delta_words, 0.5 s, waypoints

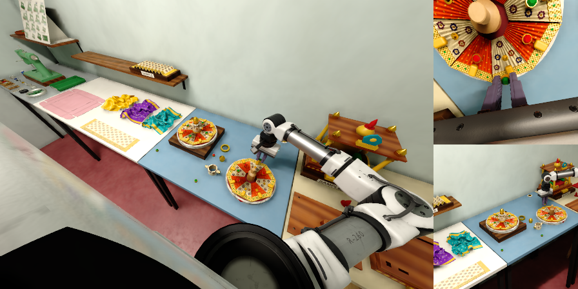R 215 575 422, 0 100 1, -80 0 60, 15. Base. Camera 1451, 0 74 67, 100 0 0

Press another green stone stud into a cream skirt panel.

R left 20 down 11 near 19 tipnear 1 cw 4 tipleft 1 close 15 B500500500
